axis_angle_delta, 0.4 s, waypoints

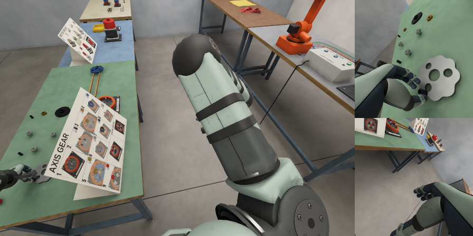R 419 -379 173, 0 1 -100, 98 -17 0, 81, tips 13 -10 103, 18 89 104, 3 90 105, -11 90 102. L 685 352 36, 0 -1 -100, -99 -10 0, 23, tips 13 -22 104, 20 -57 105, 5 -57 105, -8 -34 55. Base. Head -33 49. Camera 121 -43 730, 55 -36 -76, -55 -84 0

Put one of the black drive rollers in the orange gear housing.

right position: 0.0 0.0 0.0; thumb: 0.0 0.0 0.0; index: 0.0 0.0 0.0; ring: 0.0 0.0 0.0
left position: 0.0 0.1 -0.9; rotation: 0.24 -0.97 0.08 0.2; gripper: 2.3; thumb: 0.0 0.0 0.0; index: 0.0 0.0 0.0; middle: 0.0 0.0 0.0; ring: 0.0 0.0 0.1
base: 0.0 0.0 0.0
